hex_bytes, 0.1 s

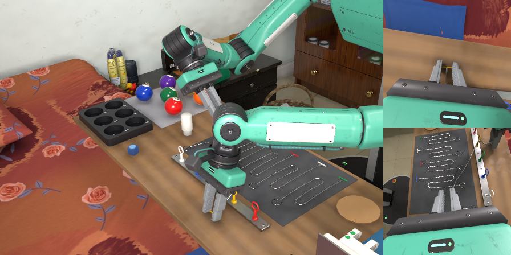R 31 563 1019, 43 73 -53, -77 -1 -64, 14. L 5 655 733, -21 97 -14, -55 0 83, 24. Camera 672, -3 51 86, 100 6 0

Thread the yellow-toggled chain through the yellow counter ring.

800800800800800800DFF7E17FF7F5800800800D34
